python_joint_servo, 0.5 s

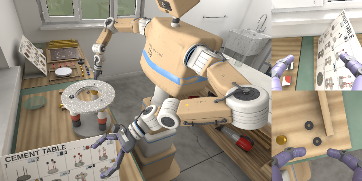R joints 77 59 -122 95 -38 -20 -134, 363 -436 863, 22 -6 -97, -25 -97 0, 38, tips 0 -28 130, 0 27 130. L joints 109 67 -132 118 -18 -40 -153, 516 380 1104, 81 0 -58, -1 -100 0, 98, tips 0 58 146, 0 -57 146. Torso joints 639. Base. Camera 573 700 1634, -38 -72 -59, -91 41 8
right.servo_j([1.344, 1.027, -2.128, 1.662, -0.669, -0.351, -2.333])
right.gripper.move(0.038)
right.move_thumb(0.000, -0.028, 0.130)
right.move_index(0.000, 0.027, 0.130)
left.servo_j([1.895, 1.169, -2.301, 2.063, -0.320, -0.703, -2.663])
left.gripper.move(0.098)
left.move_thumb(0.000, 0.058, 0.146)
left.move_index(0.000, -0.057, 0.146)
torso.move(0.639)
base.move(0.000, 0.000, 0.000)

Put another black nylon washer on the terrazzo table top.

right.servo_j([1.306, 1.012, -2.134, 1.623, -0.616, -0.347, -2.355])
right.gripper.move(0.039)
left.servo_j([1.894, 1.169, -2.301, 2.063, -0.319, -0.704, -2.663])
base.move(0.000, 0.000, -0.001)
